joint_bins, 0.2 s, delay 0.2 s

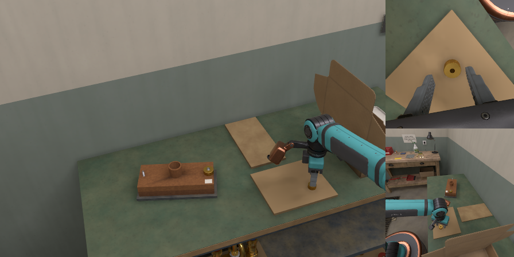R joints 15 -11 115 0 76 -59, 520 -123 59, 0 0 -100, -69 73 0, 50. Base. Camera -183 754 1138, 69 -39 -61, -55 -83 -8

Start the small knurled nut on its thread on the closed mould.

128 128 128 128 128 128 115 128 128 128
